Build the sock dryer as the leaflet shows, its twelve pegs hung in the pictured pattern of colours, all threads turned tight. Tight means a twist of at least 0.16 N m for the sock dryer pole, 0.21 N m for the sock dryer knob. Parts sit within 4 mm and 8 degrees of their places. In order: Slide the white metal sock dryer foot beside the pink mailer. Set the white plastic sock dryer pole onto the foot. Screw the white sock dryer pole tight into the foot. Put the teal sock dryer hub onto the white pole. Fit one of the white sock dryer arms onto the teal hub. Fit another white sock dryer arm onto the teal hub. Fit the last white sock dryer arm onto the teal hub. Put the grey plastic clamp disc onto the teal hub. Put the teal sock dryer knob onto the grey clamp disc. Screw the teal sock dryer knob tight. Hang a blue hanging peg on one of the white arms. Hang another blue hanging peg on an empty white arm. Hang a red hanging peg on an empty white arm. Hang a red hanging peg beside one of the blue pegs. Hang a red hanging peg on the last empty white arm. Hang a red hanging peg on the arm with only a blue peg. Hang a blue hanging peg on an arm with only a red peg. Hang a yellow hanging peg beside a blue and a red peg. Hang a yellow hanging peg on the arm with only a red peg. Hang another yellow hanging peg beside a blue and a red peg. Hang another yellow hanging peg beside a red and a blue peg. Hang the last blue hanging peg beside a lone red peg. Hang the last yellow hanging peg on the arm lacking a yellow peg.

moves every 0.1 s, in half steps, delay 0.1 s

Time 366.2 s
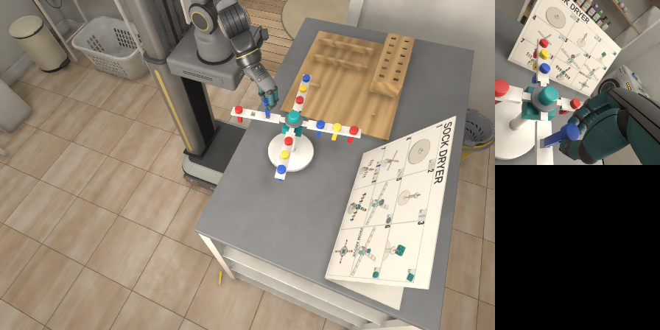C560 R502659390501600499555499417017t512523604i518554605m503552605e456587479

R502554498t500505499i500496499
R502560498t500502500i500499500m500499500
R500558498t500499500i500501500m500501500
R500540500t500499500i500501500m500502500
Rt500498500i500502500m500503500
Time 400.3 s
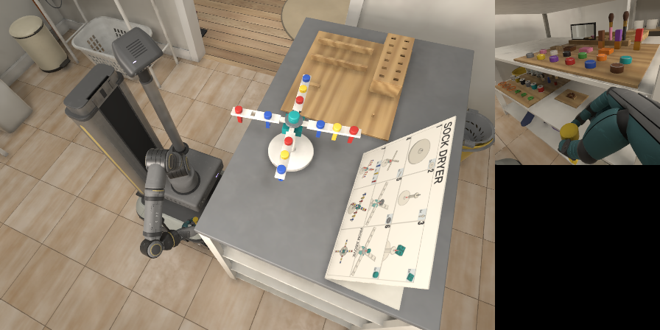C560 R426792354509565576599501487010t513522604i513553605m506537553e401735392

R500492500e496492500
R500482500e496482500
R500470500e498470500
R500460500e500458500
R502450500e500450500
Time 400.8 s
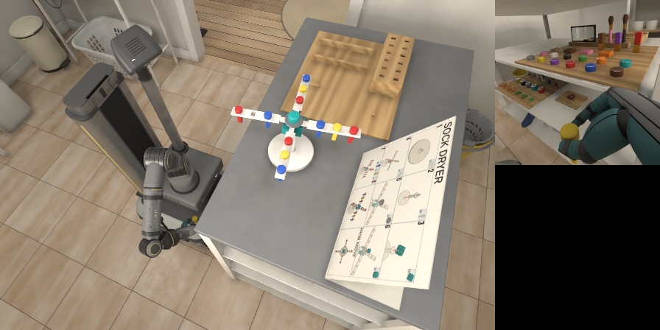C560 R426788354509565576599501487011t512522604i513553605m506538553e401732392

R502442500e500444502
R500432498e500442504
R500436500e500444502
R500440500e500446502
R502446500e500448500
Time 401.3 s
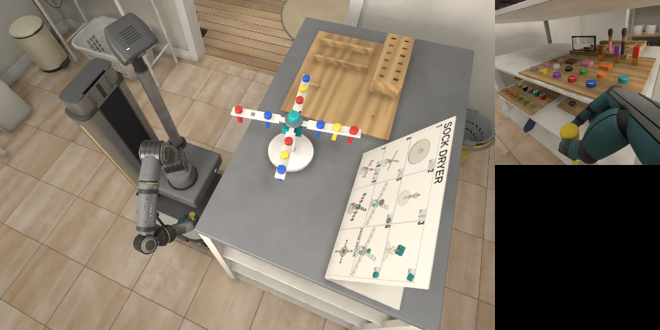C560 R426776354509565576599501487011t512522604i513553605m506538553e401721393

R502446500e500448500
R500448498e500448500
R500450500e500448498
R500448500e500446500
R500448500e500446500
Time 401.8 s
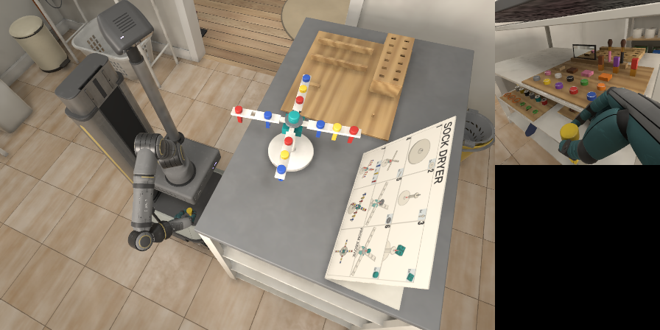C560 R426765354509565576599501487011t512522604i513553605m506538553e401711393

R500444500e500446500
R500446498e500446500
R502446500e500446500
R502446500e500446500
R502446500e500446500
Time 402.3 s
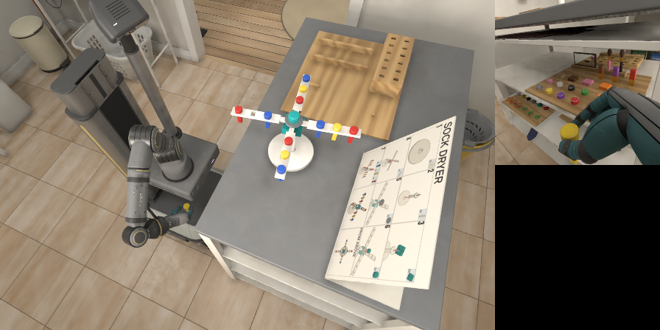C560 R426754354509565576599501487011t512522604i513553605m506538553e401699393

R500444500e500446500
R500446498e500446500
R500446500e500446500
R502446500e500446500
R502448500e500446500
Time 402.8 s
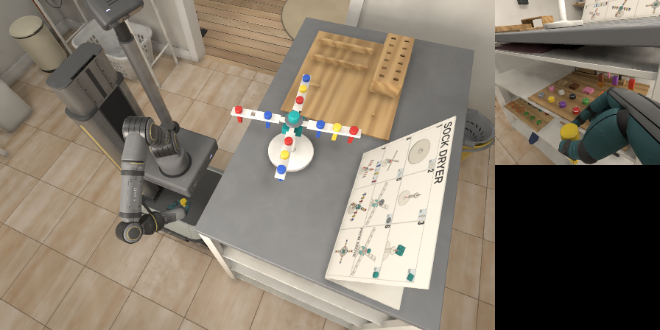C560 R426743354509565576599501487011t512522604i513553605m506538553e401688393

R502446500e500446500
R500446498e500446500
R500446500e500446500
R500444500e500446500
R500446500e500446500
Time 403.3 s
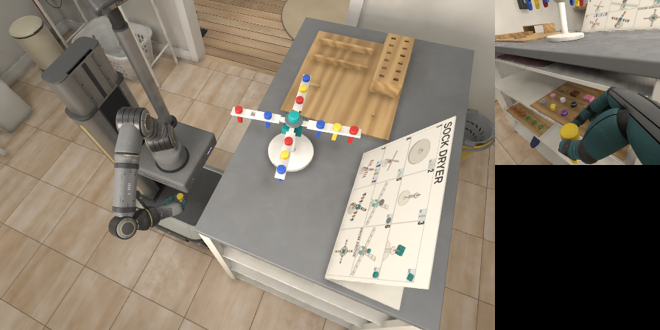C560 R426732354509565576599501487011t512522604i513553605m506538553e401677393

R502448500e500446498
R502456498e500446496
R502466498e500454496
R500476500e500468496
R500486500
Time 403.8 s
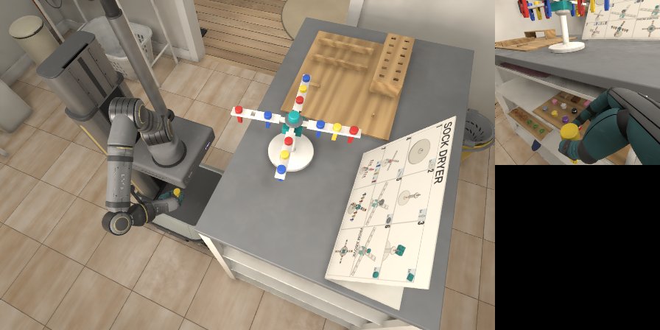C560 R426722354509565576599501487011t512522604i513553605m506538553e401666392

hold
hold
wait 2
R500494500
R502486500e500488500
R502476500e500476500
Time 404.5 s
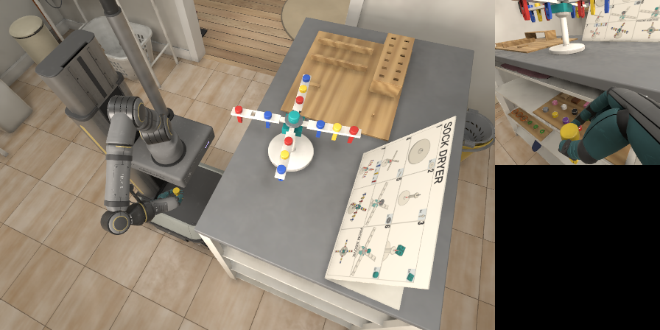C560 R426721354509565576599501487011t512522604i513553605m506538553e401664392

R502464500e500462500
R500456500e500454500
R500446500t501510498i501492498e500448500
R500436498e500444502
R502432498e500442504
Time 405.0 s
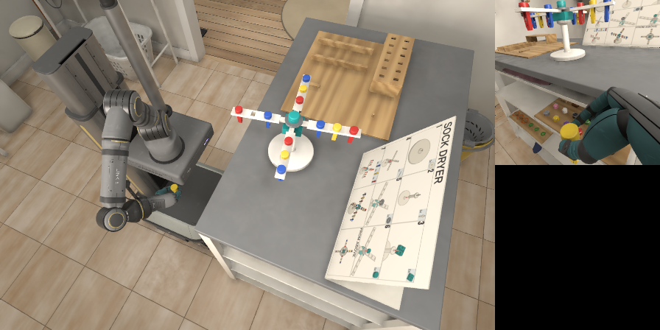C560 R426714354509565576599501487010t512523604i513553605m506538553e401657392

R502436498e500444502
R500442500t501508498e500446502
R500446500t501507498i501493498e500446500
R500444500t501506498m500499501e500446500
R502446500e500446500
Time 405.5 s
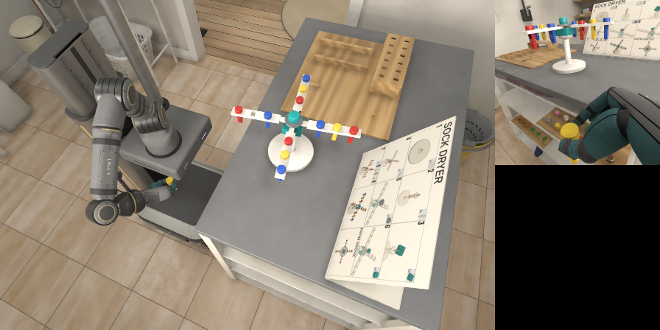C560 R426701354509565576599501487010t512523604i513554606m506538553e401645393

R502446500e500446500
R502448500t501508498i501493498e500446500
R500444500t501509498i501492498e500446500
R500446500e500446500
R500446498e500446500
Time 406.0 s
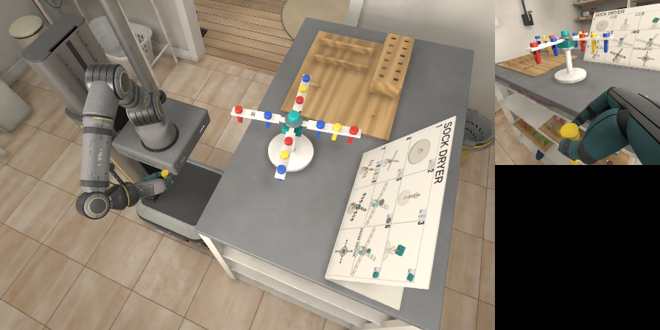C560 R426690354509565576599501487010t513523604i513553605m506537553e401634393

R502446498m500500499e500446500
R502446498i502491498e500446500
R502444500e500446500
R500446500e500446500
R500446500e500446500
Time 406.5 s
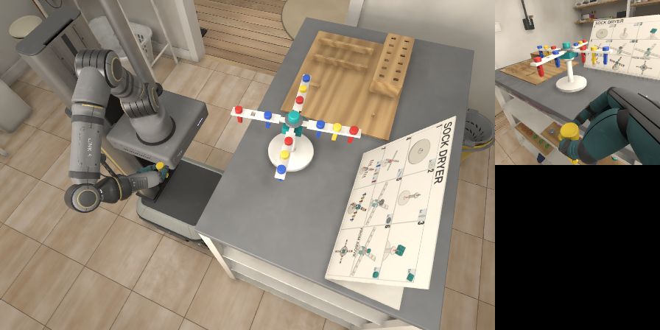C560 R426679354509565576599501487010t513523604i513554606m506537553e401623393

R500446500e500446500
R502446500e500446500
R502446500e500446500
R502446500t501507499i500493498e500446500
R502448498m500500501e500446500
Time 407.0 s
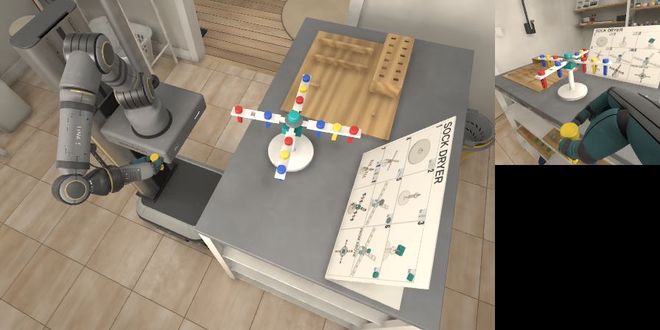C560 R426667354509565576599501487010t513523604i514554606m506537552e401612393

R500446498e500446500
R500446498t501506498i501494498e500446500
R500446500m500500501e500446500
R502452500t500505499i501495499m500500502e500446498
R502460500t500507498i501493498e500450496
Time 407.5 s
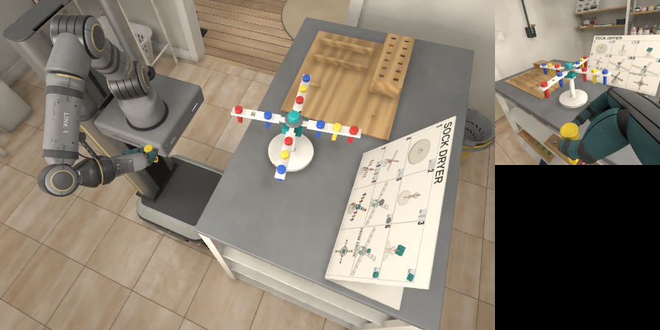C560 R426656354509565576599501487010t513523604i513554606m506537553e401601393

R502472500t500509498i501491498m499500500e500462496
R502482500
Rt501509498i501490497m500501498
hold
hold
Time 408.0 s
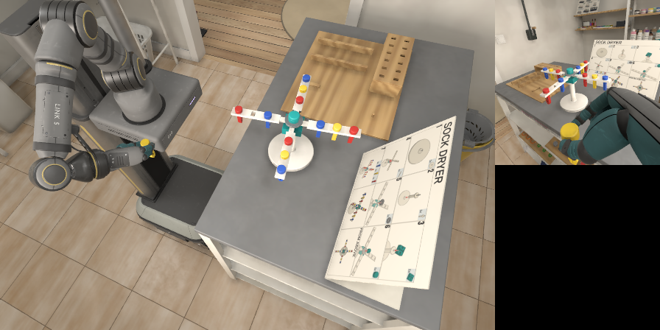C560 R426651354509565576599501487010t513523604i513554606m505537554e401594392

Ri501491498
hold
hold
R517488508
R536478519t500507499i501493498
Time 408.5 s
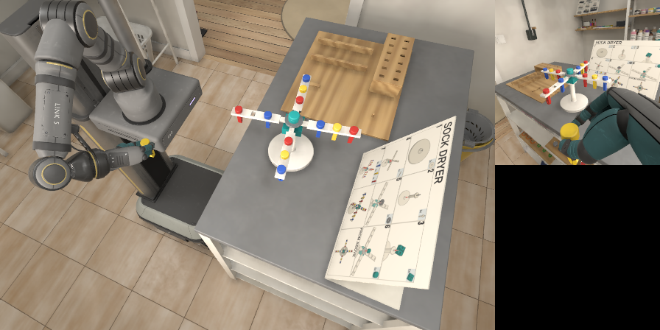C560 R426651354509565576599501487010t513523604i513553606m506538553e401594392

R569480539t500506499i501494498m500499501
R595494555t500505499i501495498m500499502
R612506565500500498500t501504499i501496499m500499503
R620510568t501506499i501494499
R620510570t501509498i501491498m500500501
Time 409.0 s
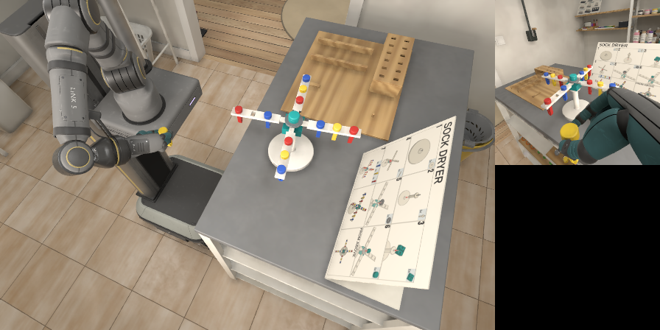C560 R439649362509565576599501488010t512522604i513554606m506537555e402591400

R622510570i501490497m500501499
R622512570502502498500i501491497m500501498
R622512570t500507498i501493498
R622512568t500506498
R622512570t500508498i501492498
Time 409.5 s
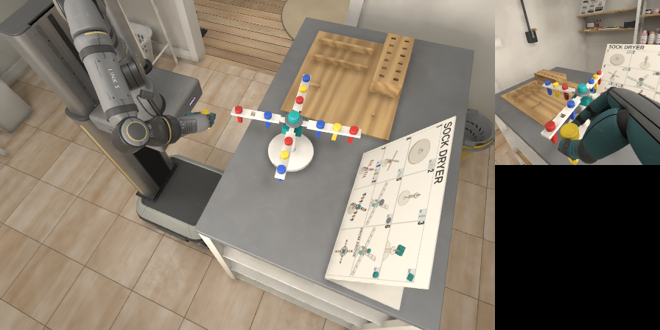C560 R464651377509564576599501487010t513523604i513553606m506538554e404589406

R622512568t501509498
R616512565500500498500t501510498i501491498
R592522551m500500499
R561530534t501509498
R531526517t501507498
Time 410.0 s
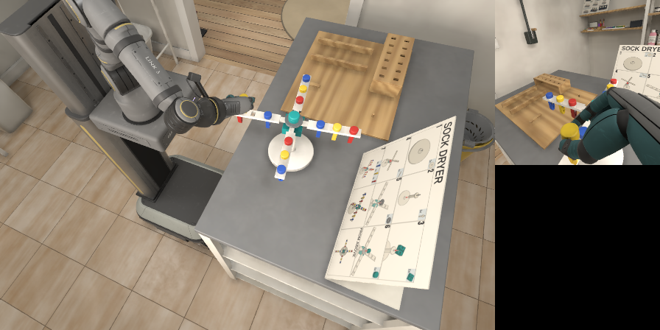C560 R488654390509563577599500488010t513523604i513554606m506538553e410590406

Rt500506499i501493498
R504504500t500504499i501494498m500499502
Ri501495498m500499503
Rt501504499i501496499
Rt501507498i501494498m500500502
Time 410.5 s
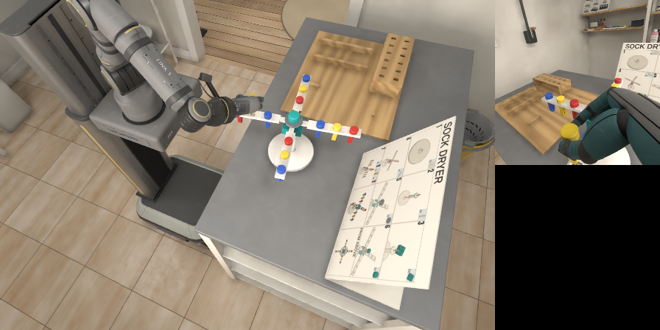C560 R492657393510563577599500488010t512522604i513553606m506537554e412591405

Rt501510498i501491498m499500500
R500502500m500501499
R500508500502502502500m500500498
R500516500501502506500i502490497
R500522498
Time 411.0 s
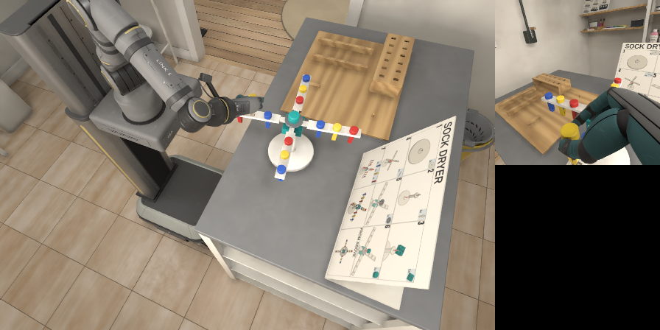C560 R492658393510563577599500487010t513523604i513554606m506537555e412591404

R500530498500502504500t500507498i501492498m500501499
R500540498i501493498
R500548500t501507498
R500554500i501493498m500500501
R500552500
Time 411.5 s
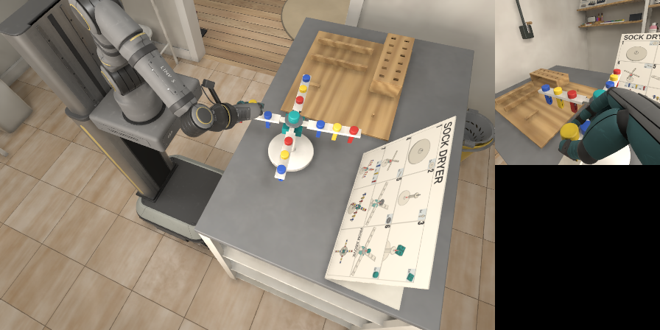C560 R492664393509563577599503486010t512523604i513553606m506538553e414592402

R500538498t501509498i501491498
Rm500500499
Ri501491497
Ri501491497
R500500500t501507499i501493498
